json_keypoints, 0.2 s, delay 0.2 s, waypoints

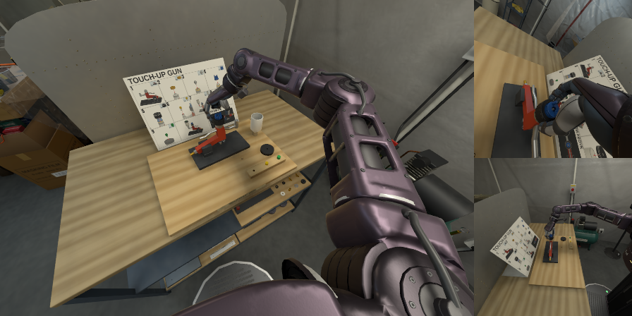R 598 -109 1034, 0 0 -100, 39 92 0, 43, tips 12 11 105, 20 67 106, 6 67 105, -8 33 55, -17 33 50. Base. Camera 125 -27 1380, 61 -20 -77, -31 -95 0
{"arm": {"points": [598.2, -109.3, 1153.9, 585.5, -138.4, 1033.9, 610.3, -80.6, 1033.8], "thumb": [12.4, 11.4, 104.6], "index": [19.6, 66.9, 105.6], "middle": [5.5, 67.0, 105.1], "ring": [-7.9, 33.3, 55.1], "little": [-17.4, 33.3, 50.2]}, "base": [0.0, 0.0, 0.000]}

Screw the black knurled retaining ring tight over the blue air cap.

{"arm": {"points": [597.7, -109.0, 1153.8, 589.2, -134.8, 1033.7, 606.0, -82.5, 1033.9], "thumb": [12.6, 12.2, 104.6], "index": [19.6, 58.4, 105.6], "middle": [4.5, 63.5, 105.2], "ring": [-7.9, 33.3, 54.6], "little": [-17.3, 33.3, 50.3]}, "base": [0.2, -0.1, 0.000]}
